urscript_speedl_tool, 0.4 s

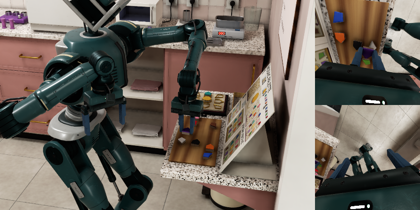R -160 668 1142, 0 100 0, -83 0 -56, 110. L 114 824 1382, 1 100 0, -94 1 35, 29. Base. Camera 896, 0 46 89, 100 0 0

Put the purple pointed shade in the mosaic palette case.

speedl(in_tool([0.000, 0.000, 0.000, 0.00, 0.00, 0.00]), a=5) # right
rq_move(0) # right
speedl(in_tool([-0.297, 0.039, 0.002, 0.00, 0.01, -1.44]), a=5) # left
rq_move(211) # left
set_base([0.000, 0.000, 0.000])
